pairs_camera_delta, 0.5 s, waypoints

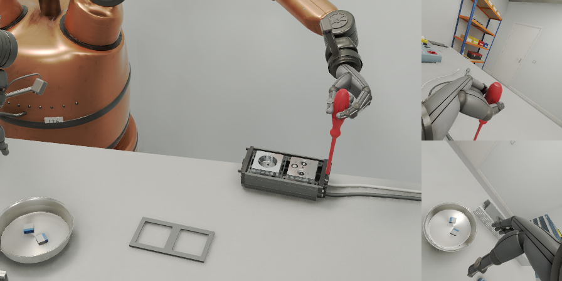R -389 51 1254, 0 77 64, -16 63 -76, 81, tips 13 -10 103, 18 89 104, 3 90 105, -11 90 102. L 229 -49 1265, -59 70 -39, -79 -39 48, 4, tips 17 -27 103, 14 -47 103, 6 -40 52, -9 -36 47. Camera 987, 0 -77 -64

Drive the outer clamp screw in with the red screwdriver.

R: position x=+0 y=+0 z=+0 | L: position x=-1 y=-3 z=-5 rotation rx=+0.3 ry=-17.8 rz=-14.6 grip=+5 thumb thumb_x=+0 thumb_y=+3 thumb_z=+0 index index_x=+0 index_y=-5 index_z=+0 middle middle_x=+0 middle_y=+0 middle_z=+1 ring ring_x=+0 ring_y=+1 ring_z=+1
